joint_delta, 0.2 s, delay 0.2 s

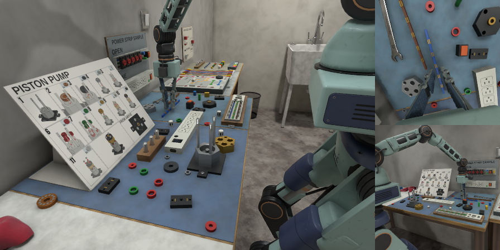R joints 11 65 -17 70 21 48 52, 606 -211 30, 0 1 -100, -100 -9 0, 18. Torso joints 362. Base. Camera 158 589 368, 37 -82 -44, -92 -40 -3

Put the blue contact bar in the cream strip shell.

R499504499500500495501500 B500500500
